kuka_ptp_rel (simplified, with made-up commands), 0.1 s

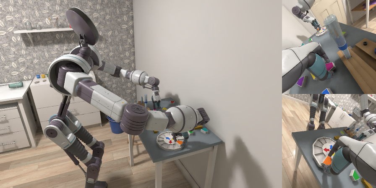R joints 96 41 -87 70 115 -87 -110, 717 -248 39, 0 0 -100, -71 71 0, 25, tips 22 26 154, 23 87 155, 9 56 78. L joints 61 57 -51 105 88 -59 -46, 616 230 28, 0 0 -100, -22 98 0, 22, tips 21 -28 153, 22 -87 154, 8 -54 93. Torso joints 461. Base. Camera 440 -1241 828, 3 92 -40, 100 -4 -3

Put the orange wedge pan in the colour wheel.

R: PTP_REL {A1 0.23, A2 0.04, A3 0.17, A4 0.10, A5 0.05, A6 -0.32, A7 0.22}
R: GRIP(29.1)
R: SET_thumb({thumb_x 0.1, thumb_y -4.1, thumb_z 0.0})
R: SET_index({index_x -1.0, index_y 4.9, index_z 0.0})
R: SET_middle({middle_x 0.0, middle_y 0.0, middle_z 1.1})
L: GRIP(11.9)
L: SET_thumb({thumb_x -0.1, thumb_y -2.0, thumb_z 0.0})
L: SET_index({index_x -0.5, index_y -3.7, index_z 0.0})
